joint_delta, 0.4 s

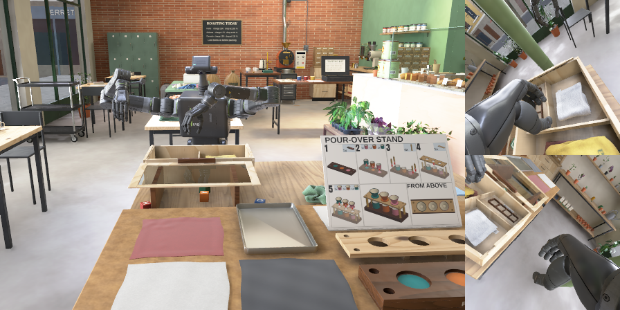R joints 125 69 -82 106 -87 84 -155, 490 -313 1054, 0 0 -100, 97 25 0, 36, tips 15 21 124, 21 72 125, 4 72 125, -13 73 121, -28 75 109. L joints 122 33 -94 92 113 -58 -7, 530 30 1004, 2 -4 -100, -42 91 -4, 34, tips 15 -22 124, 21 -71 125, 4 -72 126, -13 -72 122, -28 -74 109. Torso joints 175. Base. Camera 2380 423 1391, -96 -11 -26, -11 99 0

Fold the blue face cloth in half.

R500500500500500500500501t500500500i500500500m500500500r500500500l500500500 L511501500496496492518501t500500500i500500501m500500500r500500500l500500500 B500500500
